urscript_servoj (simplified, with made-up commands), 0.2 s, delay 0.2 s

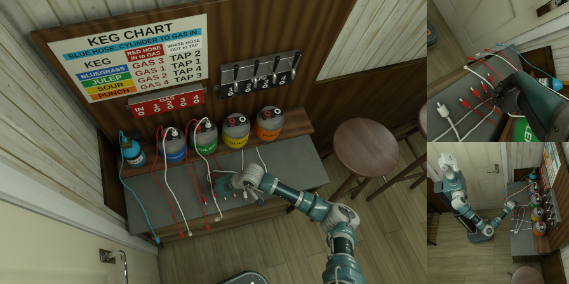R joints 35 39 -50 96 -117 63 115, 534 -97 877, 37 -14 -92, -8 98 -18, 0, tips 15 42 124, 24 51 125, 6 50 125, -10 41 60, -21 40 55. Torso joints 795. Base. Camera 237 80 2057, 39 -16 -91, -39 -92 0
servoj([0.6150, 0.6742, -0.8646, 1.6700, -2.0394, 1.0956, 1.9997])
rq_move(255)
set_thumb([0.015, 0.042, 0.124])
set_index([0.024, 0.051, 0.125])
set_middle([0.006, 0.050, 0.125])
set_ring([-0.010, 0.041, 0.060])
set_little([-0.021, 0.040, 0.055])
set_torso([0.795])
set_base([0.000, 0.000, 0.0000])

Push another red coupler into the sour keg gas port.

servoj([0.6700, 0.6039, -0.8371, 1.4555, -1.8355, 1.2113, 1.9737])
rq_move(187)
set_thumb([0.015, 0.027, 0.124])
set_index([0.024, 0.068, 0.125])
set_middle([0.006, 0.068, 0.125])
set_ring([-0.010, 0.040, 0.064])
set_little([-0.021, 0.040, 0.059])
